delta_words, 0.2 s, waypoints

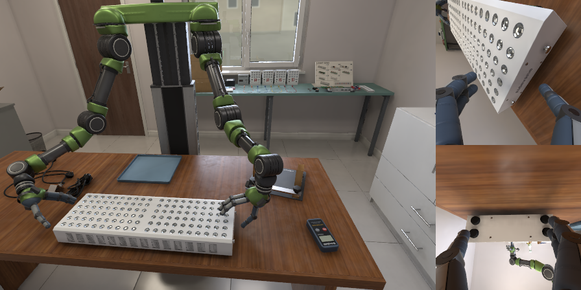R -650 642 721, 79 61 -9, 7 6 100, 126, tips 0 -75 145, 12 74 146, -12 74 146. L 40 622 647, -73 67 -17, 65 75 16, 105, tips 0 61 146, 12 -60 147, -12 -60 147. Base. Camera 704, -1 45 89, 100 3 0

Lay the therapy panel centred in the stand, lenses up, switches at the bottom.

R right 0 tipaway 0t500501500i500501500m500500500 L away 1 tipaway 0 open 1t500500500i500500500m500500500 B500500500
